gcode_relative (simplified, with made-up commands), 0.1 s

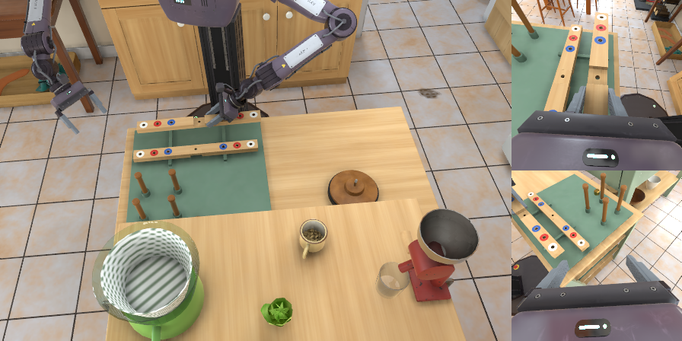R 528 -273 190, 31 64 -71, 92 -38 6, 110. L 363 90 94, 24 -71 -66, -95 -32 0, 40. Camera 1347 530 1268, -55 -16 -82, -23 97 -3

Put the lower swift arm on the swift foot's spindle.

T2 G91 G1 X11.7 Y20.6 Z2.4 A0.2 B0.1 C1.6 S29.6
